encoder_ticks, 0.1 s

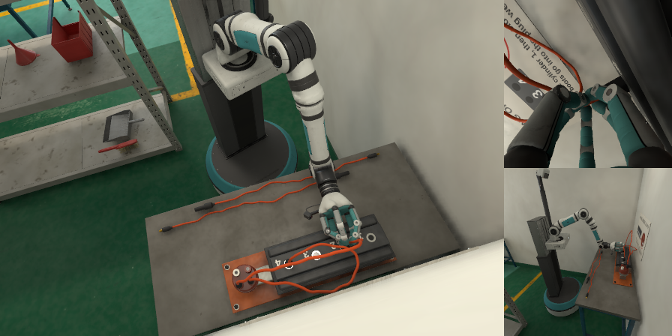R joints -2 58 100 -156 71 80, 807 -71 971, 94 -35 3, 35 94 -2, 8, tips 0 -7 141, 10 -8 144, 8 11 144, -11 11 146, -10 -7 144. Torso joints 704. Base. Camera 853 -335 1828, -42 16 -89, 52 85 -9
2028,2707,3181,269,2855,2959,8,0,-7,141,10,-8,144,8,11,144,-11,11,146,-10,-7,144,704,0,0,2048

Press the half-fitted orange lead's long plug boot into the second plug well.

2027,2706,3183,270,2856,2960,19,0,-21,147,20,-8,146,12,17,147,-12,17,147,-20,-7,147,704,0,0,2048
